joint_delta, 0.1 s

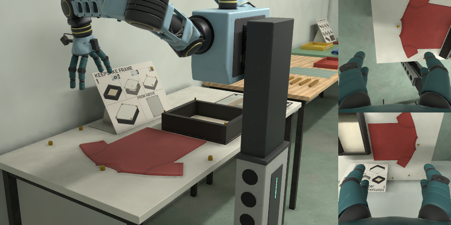R joints 137 -1 -105 67 139 -97 -26, 407 60 1333, 0 0 -100, 0 100 0, 112, tips 19 -66 131, 19 66 131, -19 66 131, -19 -66 131. L joints 43 117 -36 124 -57 84 -72, 313 389 1176, 0 -20 -98, 6 -98 20, 112, tips 19 66 131, 19 -66 131, -19 -66 131, -19 66 131. Torso joints 810. Base. Camera -606 1277 1446, 55 -78 -30, -82 -58 0

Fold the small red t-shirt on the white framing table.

R500500500499500499500500 L510421375521634348577500 B500500500
